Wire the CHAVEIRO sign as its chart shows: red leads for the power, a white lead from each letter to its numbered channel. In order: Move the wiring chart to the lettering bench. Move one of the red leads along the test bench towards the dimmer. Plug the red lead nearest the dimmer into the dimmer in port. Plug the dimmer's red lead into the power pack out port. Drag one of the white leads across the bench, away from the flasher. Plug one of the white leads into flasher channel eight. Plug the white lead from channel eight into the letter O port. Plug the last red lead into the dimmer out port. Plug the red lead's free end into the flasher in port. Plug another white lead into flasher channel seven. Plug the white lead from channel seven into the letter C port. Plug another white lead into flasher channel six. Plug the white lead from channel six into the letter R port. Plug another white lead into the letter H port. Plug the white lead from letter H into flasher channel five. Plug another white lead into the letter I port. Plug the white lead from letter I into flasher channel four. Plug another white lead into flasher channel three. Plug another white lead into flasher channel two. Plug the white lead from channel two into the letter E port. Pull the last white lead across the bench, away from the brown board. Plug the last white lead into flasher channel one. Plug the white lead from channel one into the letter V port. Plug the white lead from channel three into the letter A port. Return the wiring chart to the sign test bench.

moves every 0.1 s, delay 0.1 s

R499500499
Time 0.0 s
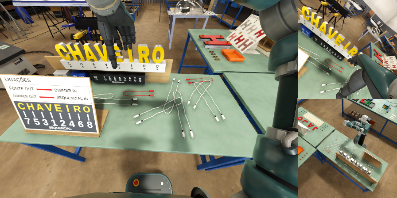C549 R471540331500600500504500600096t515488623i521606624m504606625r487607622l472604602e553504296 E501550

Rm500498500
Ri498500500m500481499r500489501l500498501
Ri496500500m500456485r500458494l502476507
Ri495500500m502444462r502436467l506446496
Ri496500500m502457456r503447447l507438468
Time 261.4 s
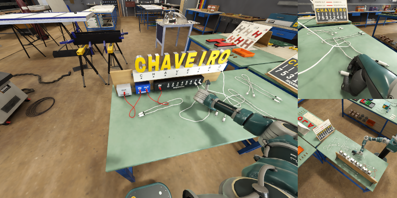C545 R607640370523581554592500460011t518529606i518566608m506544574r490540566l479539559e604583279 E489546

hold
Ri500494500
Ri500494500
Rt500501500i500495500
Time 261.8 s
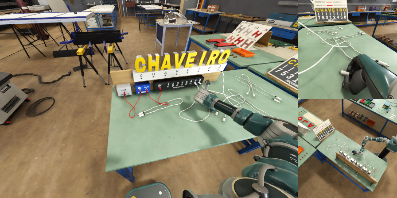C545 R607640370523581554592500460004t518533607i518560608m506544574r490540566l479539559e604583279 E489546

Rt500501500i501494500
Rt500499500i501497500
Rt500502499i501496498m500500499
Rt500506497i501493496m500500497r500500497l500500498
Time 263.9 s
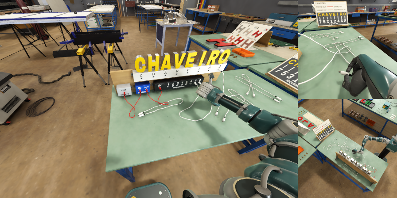C545 R607629370523581554592501460001t518534607i519555609m507544564r490542558l478541553e605579278 E489546

B500540500
B499551500
B499558500
B500562500
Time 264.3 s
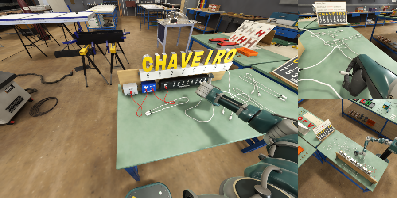C545 R606629369523581554592501460001t517534607i519555609m507544564r490542558l478541553e604579278 E489546

B500562499
B500559499
B499552500
B499543500
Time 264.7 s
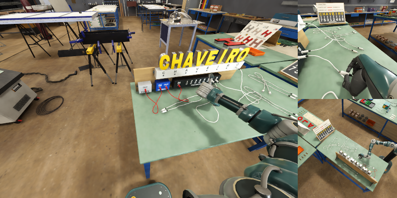C545 R607629370523581554592500460001t517534607i519555609m507544564r490542558l478541553e606580278 E489546

B500531500
B500518500
hold
hold
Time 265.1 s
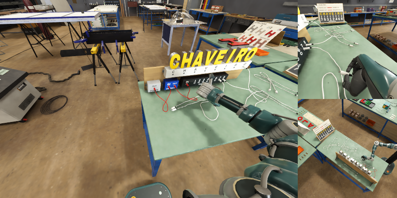C545 R608629370523581554592500460001t517534607i519555609m507544564r490542558l478541553e607579279 E489546

hold
hold
hold
hold
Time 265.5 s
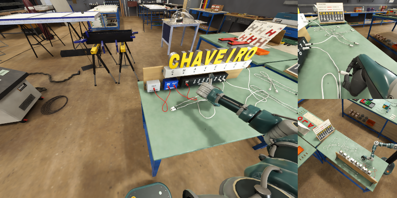C545 R607629370523581554592501460001t517534607i519555609m507544564r490542558l478541553e605579278 E489546

hold
hold
R490486499501497502500
R479474499501493503500
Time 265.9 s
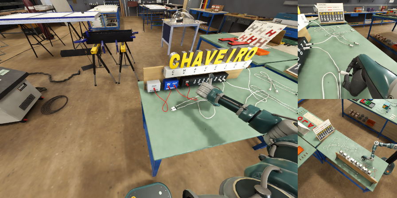C545 R607629370523581554592501460001t517534607i519555609m507544564r490542558l478541553e605579278 E489546

R468470499502490504500t500505498m500500501
R461475501502489505500
R457478502501488506500
R455481503501488506500
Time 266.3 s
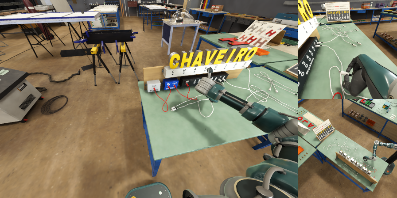C545 R595618371511580559596507473001t517534607i519555609m507544565r490542558l478541553e606577278 E489546

R454483504501488506500
R453484506501488506500e491501514
R454485507500488506500
R454485509500488506500
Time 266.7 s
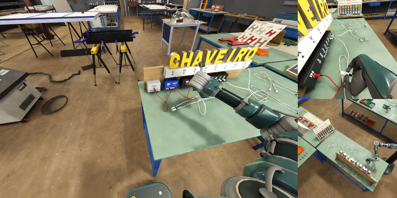C545 R575611373493580560598516490001t517534607i519555609m507544565r490542558l478541553e603578283 E489546

R454487511500489506500
R455488514500489505500
R459489518500490505500t501505498
R465491522500491505500
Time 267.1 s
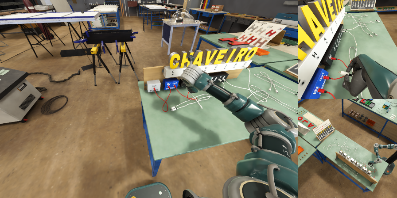C545 R555605379476579557597524507001t517534607i519555609m507544565r490542558l478541553e596581291 E489546

R473493524500493504500
R481496523500496502500e483499516
R490498514
R497498504
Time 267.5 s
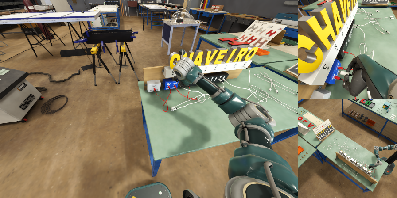C545 R543603389466577554594530516001t517534607i519555609m507544565r490542558l478541553e588582300 E489546

Rr500500499
hold
hold
hold
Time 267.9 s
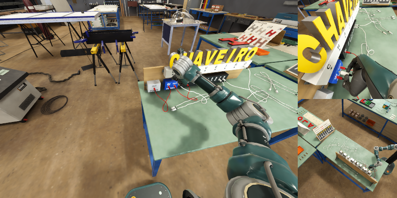C545 R542602391466577554594530516001t517534607i519555609m507544565r490542558l478541553e587582301 E489546

R499500499
hold
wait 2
R500499504498500500500
R500499509496501499500
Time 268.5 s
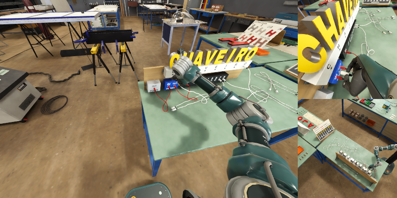C545 R542603391466577554594530516001t517534607i519555609m507544565r490542557l478541552e587582301 E489546

R498499513495501499500
R497499513496501499500
R498498510
R498498506
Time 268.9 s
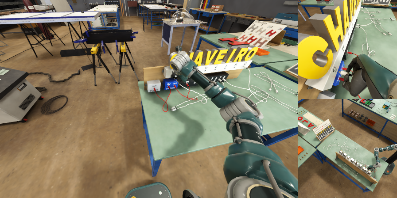C546 R542603396468581549595530513001t517534607i519555609m507544565r490542557l478541552e582581305 E489546

R498499505
R498499504
hold
R499499501i501494497
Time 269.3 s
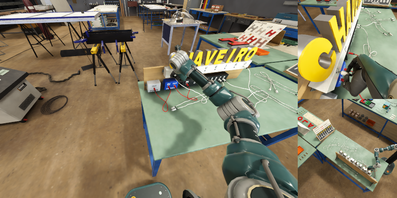C545 R542603399468581549595529513001t517534607i518556609m507544565r490542557l478541552e580581307 E489546

R499499501t501506497i501493496m500501499r500501499l500500499
Rt502507497i502492496m500501498
Rt502508496i502491495
hold
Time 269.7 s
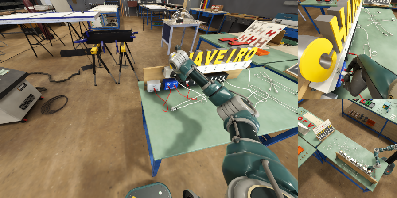C545 R542603399468581549595529513001t516534607i519556609m507545564r490543557l478541552e579581308 E489546

R499499499t502509496i501490494r500500499l500501499
R499499496
R500500493
R501501493t502506497i502493495
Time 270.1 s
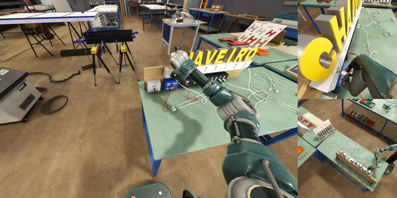C545 R541603398468581549595529513001t517534607i518555609m507545563r490543556l478542551e580581307 E489546

R501501495t501504498i501495496
R500501497m500500501r500500501l501499501
hold
Ri501494497r500500502l501499502
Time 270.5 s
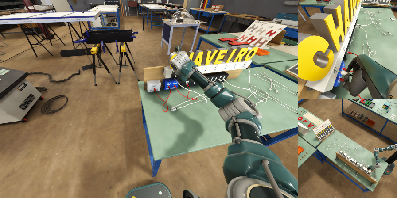C545 R542603397468581549595529513001t517534607i519556609m507545564r490543556l478542551e581581306 E489546

hold
hold
R498500499
R497500500
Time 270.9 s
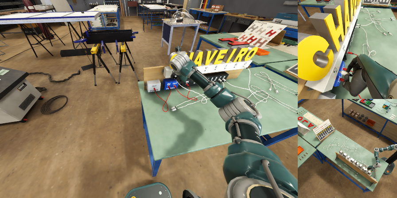C545 R542604397468581549595530513001t517534607i518556609m507545564r490543558l479541553e581581306 E489546

R497500502
R498499504
R499499504
R499499504
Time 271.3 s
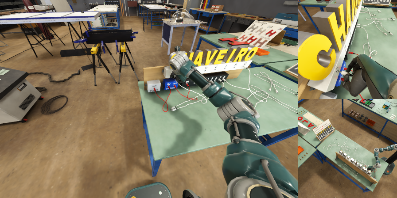C545 R541604399468581549595530513001t517534607i518556609m507545564r490543558l479541553e580581307 E489546

Rm500500501
Rt501505498i501493496r500500499l500500499
Rt502506498i502492496m500500499
Rt502507497i502491495r500500498l500501499
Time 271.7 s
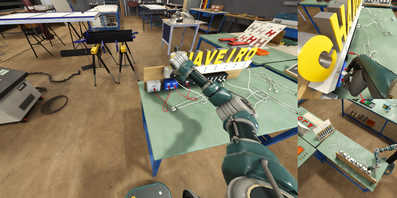C545 R541604399468581549595529513001t517534607i518556609m507545565r490543558l478541552e579581308 E489546

Rt502508496i502490494l500501499
R499498497t502509496r500501499
R500498493
R500495493t502508497i502491495
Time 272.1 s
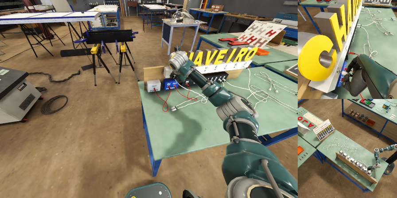C545 R541604399468581549595529513001t517534607i518555609m507545563r490543556l478542551e579581307 E489546

R500491495t501505498i501494496
R499492497t501504498i501495497
Rm500500501r500499501l501499501
hold
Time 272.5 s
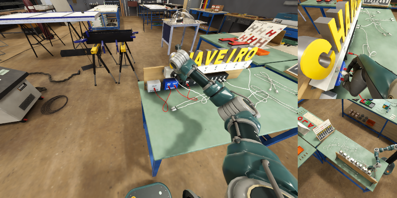C545 R541601397468581549595529513001t517534607i519555609m507545563r490543556l478542551e580581307 E489546

Rm500500502
hold
R499499501
R499500504
R498500505
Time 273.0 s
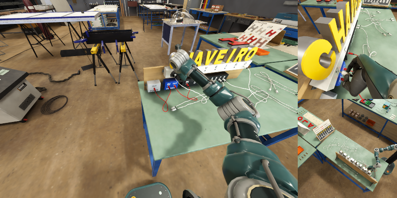C545 R541601398468581549595530513001t518534607i519555609m507545565r490542557l479541552e580581307 E489546

R498499504
R498499502
Ri501494496r500500501
Rt501505498i501493496m500500499r499500500
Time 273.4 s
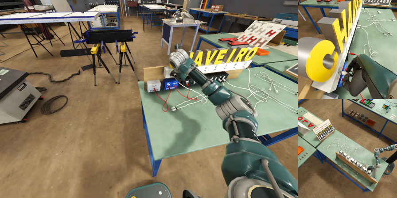C545 R541602400468581549595530513001t517534607i518555609m507545565r490542557l479541552e579580308 E489546

R499499500t501506497
Rt501509496i502490494
R498499500499502500500t502515492i503485490
R498498500498503499500t503522486i505479483
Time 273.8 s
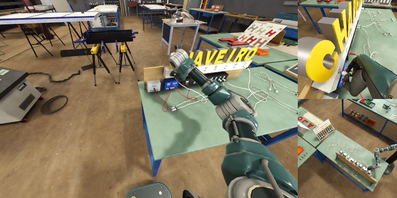C545 R541602400468581549595530513001t517534607i518555609m507545564r489542557l479541552e578580308 E489546

Rt503523486i505478483r500501499
R498499501t503523486m500500499l500501499
R498499502
R498498502r500500499
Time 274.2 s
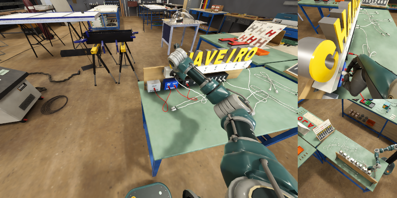C545 R541601400470582548595529510001t517534607i519555609m507545564r490543557l478541552e577580309 E489546

hold
hold
hold
R498499503
R497499504
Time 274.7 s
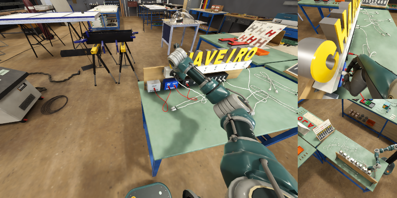C545 R541601400470582548595529510001t517534607i519555609m507545563r490543556l478542551e577580310 E489546

R497499505
R497500506
R497500507
R497499507e497496503
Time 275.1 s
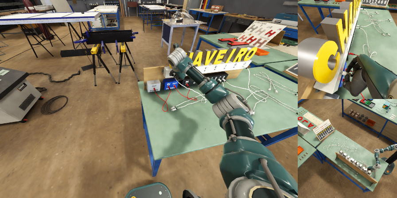C545 R541602402470583548595529510001t515534607i519556609m507545563r490543556l478542551e575580311 E489546

Re499496502
hold
hold
hold
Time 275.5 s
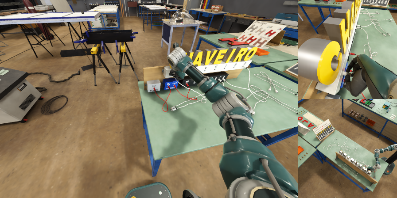C545 R540601403470582548595529510000t515535607i519556609m507545563r490543556l478542551e575579311 E489546

R498499501
R498499499
R499499498
R499499497t506517490i504482487
Rt502506497i501493496
Rt500499500i500501500
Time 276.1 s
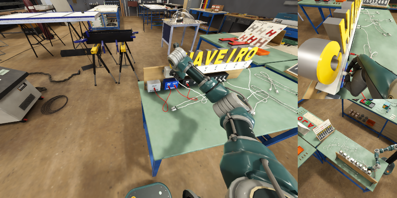C545 R541601402470582548595529510001t515535607i519556609m507545563r490543556l478542551e576579310 E489546

hold
Rt499497500i500502500
R499499498t500496501i500503500
Rt500494500i499507499m500500502r500499501l500499501
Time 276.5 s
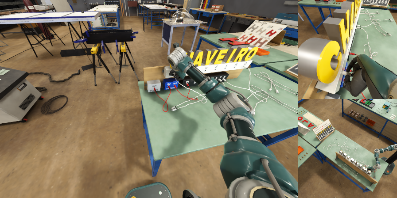C545 R541601402470582548595529510003t515533607i519557610m507545563r490543556l478542551e576579310 E489546

Rt501495500i499509499m500499505r500498504l500500503
Rt502498499i499506498m500498507r500499503l500499504
Rm500499507r500499507l501497504
Rm500500506l501498505
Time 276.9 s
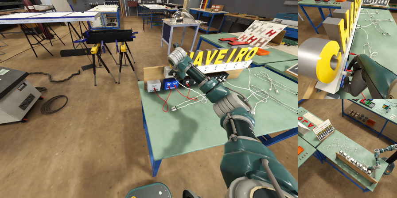C545 R540601402470582548595529510011t516528606i518566608m507543569r490541560l478541554e576579310 E489546

hold
R500499498i500499500r500500502
Rr500500502l500500502
R500497495
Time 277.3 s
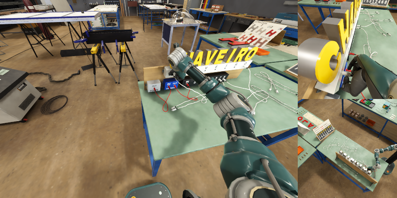C545 R541601401470582548595529510011t517529606i518565607m507543574r490541565l478539558e576579310 E489546

R502489485
R505481472
R506480462
R504483456
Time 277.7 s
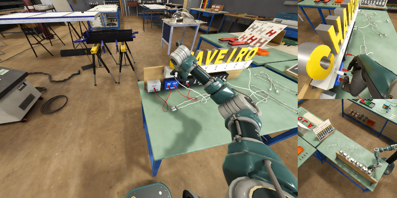C546 R542596393470582549595529510011t517529606i518565607m507543574r490541566l478539560e580578307 E489546

R502486453e524496482
R502488452
R503489453e524490481
R503491458t501500500e524487481
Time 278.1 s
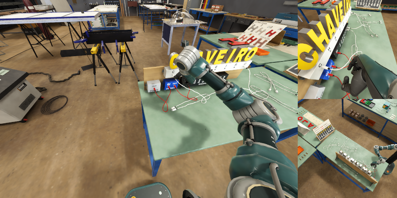C545 R543591374470582549595529510011t517529606i518565607m507543574r490541566l478539560e590577300 E489546

R502495473
R500498490
hold
hold
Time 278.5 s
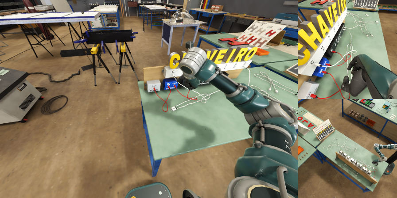C545 R544589365470582549595529510010t518529606i518565607m507543574r490541566l478539560e596574295 E489546

hold
B500497500
B500492500
B500485500
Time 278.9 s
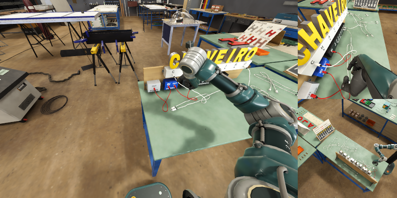C545 R544589365470582549595529510010t518529606i518565607m507543574r490541566l478539560e596574295 E489546

B500479500
B500474500
B500470500
B500465500
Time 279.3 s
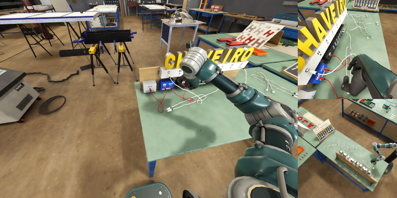C545 R545589365470582548595529510010t518529606i518565607m507543574r490541566l478539560e594574294 E489546

B500461500
B501457500
B501454500
B500452500
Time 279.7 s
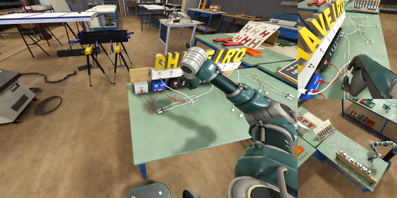C545 R544589365470582549595529510010t518529606i518565607m507543574r490541566l478539560e594574294 E489546

B500450500
B500448499
B501448499
B501448500
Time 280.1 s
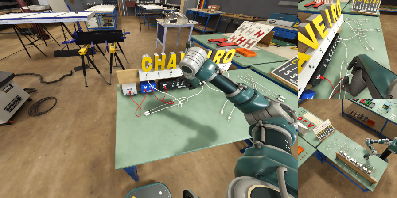C545 R544589365470582548595529510010t518529606i518565607m507543574r490541566l478539560e593574294 E489546

B500449500
B500451500
B500453500
B500455500
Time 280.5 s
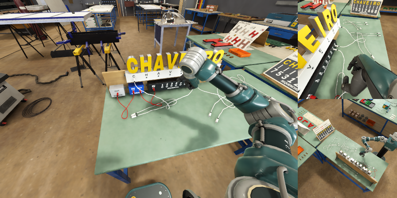C545 R544589365470582548595529510010t518529606i518565607m507543574r490541566l478539560e593574295 E489546

B500459500
B500463500
B500467500
B500472500
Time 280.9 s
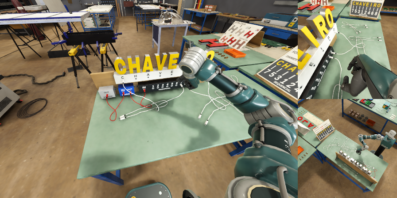C545 R544589365470582548595529510010t518529606i518565607m507543574r490541566l478539560e593574295 E489546

B501477500
B501482500
B500488500
B500494500
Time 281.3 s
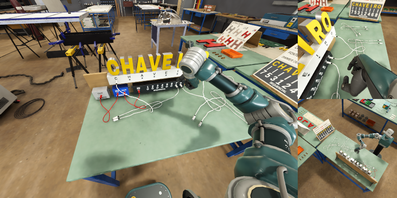C545 R544589365470582548595529510010t518529606i518565607m507543574r490541566l478539560e594574295 E489546

R499499498500500500500
R499499498
hold
hold
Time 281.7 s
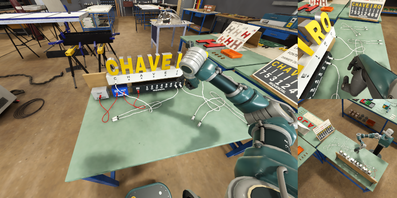C545 R544589365470582548595529510010t518529606i518565607m507543574r490541566l478539560e596574295 E489546

hold
hold
R499501498499499500500
R499504498497497499500
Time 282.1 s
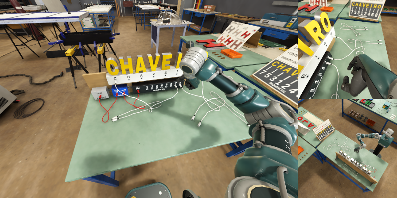C545 R544589365470582548595529510010t518529606i518565607m507543574r490541566l478539560e596574295 E489546

R500506498495494499500
R500509497493492499500e501506497
R500512495492490499500e501508496
R500514495490488499500e503507495
